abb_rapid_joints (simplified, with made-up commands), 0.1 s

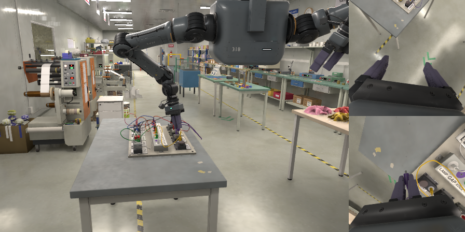R joints -52 76 -82 123 54 -17 -93, -141 -304 1002, 14 20 -97, -55 -80 -24, 13. L joints 129 52 -116 127 -69 50 -156, 307 182 1352, -41 -29 -87, -57 82 0, 94. Torso joints 659. Base. Camera 1237 -397 1408, -97 5 -24, 5 100 1
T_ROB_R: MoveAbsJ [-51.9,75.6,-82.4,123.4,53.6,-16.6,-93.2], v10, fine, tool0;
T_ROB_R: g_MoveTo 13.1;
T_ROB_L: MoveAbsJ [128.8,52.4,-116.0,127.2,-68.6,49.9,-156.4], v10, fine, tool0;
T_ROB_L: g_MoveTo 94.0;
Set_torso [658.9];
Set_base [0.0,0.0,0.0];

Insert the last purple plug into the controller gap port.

T_ROB_R: MoveAbsJ [-47.3,81.3,-88.2,120.7,46.8,-10.2,-78.3], v300, fine, tool0;
T_ROB_R: g_MoveTo 0.3;
T_ROB_L: MoveAbsJ [128.8,52.4,-115.9,127.2,-68.6,50.0,-156.4], v10, fine, tool0;
Set_base [0.2,0.0,0.0];
